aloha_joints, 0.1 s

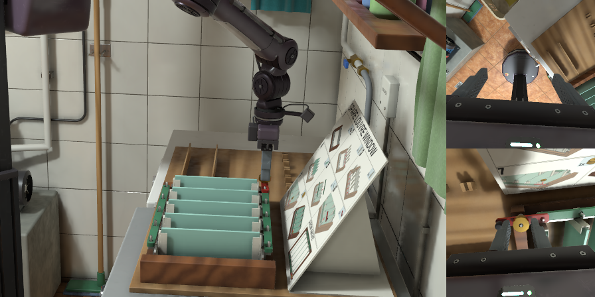R joints 25 85 -56 93 -60 -6 141, 346 -500 101, -1 0 -100, -72 -70 0, 34. L joints 135 12 -115 89 -78 44 161, 482 36 478, 0 0 -100, 0 -100 0, 110. Torso joints 916. Base. Camera -784 -1547 669, 65 69 -32, 73 -68 4
[2.357, 0.207, -2.008, 1.545, -1.359, 0.770, 2.818, 1.00, 0.445, 1.484, -0.985, 1.628, -1.039, -0.111, 2.459, 0.31, 0.916, 0.000, 0.000, 0.000]

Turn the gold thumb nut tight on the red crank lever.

[2.358, 0.209, -2.007, 1.548, -1.359, 0.768, 2.819, 1.00, 0.458, 1.564, -0.961, 1.730, -1.076, -0.085, 2.515, 0.31, 0.916, 0.000, 0.000, 0.000]
